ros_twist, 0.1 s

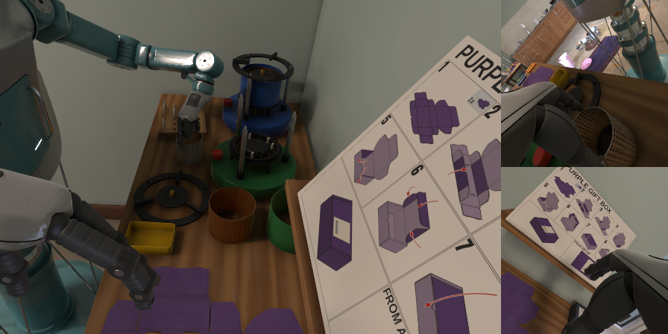R 523 -408 445, 29 0 -96, 96 0 29, 96, tips 15 -12 123, 21 106 124, 4 106 125. L 425 319 83, 1 0 -100, 23 97 0, 66, tips 15 8 124, 15 -102 125, 7 -44 74. Base. Camera 654 -555 710, -3 78 -63, 99 12 10

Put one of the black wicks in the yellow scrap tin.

right_twist: {linear: {x: 0.000, y: 0.000, z: 0.000}, angular: {x: 0.00, y: 0.00, z: 0.00}}
right_gripper: {position: 0.096}
right_thumb: {thumb_x: 0.000, thumb_y: 0.000, thumb_z: 0.000}
right_index: {index_x: 0.000, index_y: 0.000, index_z: 0.000}
right_middle: {middle_x: 0.000, middle_y: 0.000, middle_z: 0.000}
left_twist: {linear: {x: 0.001, y: -0.001, z: 0.086}, angular: {x: 0.00, y: 0.00, z: 0.00}}
left_gripper: {position: 0.066}
left_thumb: {thumb_x: 0.000, thumb_y: 0.000, thumb_z: 0.000}
left_index: {index_x: 0.000, index_y: 0.000, index_z: 0.000}
left_middle: {middle_x: 0.000, middle_y: 0.000, middle_z: 0.000}
cmd_vel: {linear: {x: 0.000, y: 0.000}, angular: {z: 0.00}}
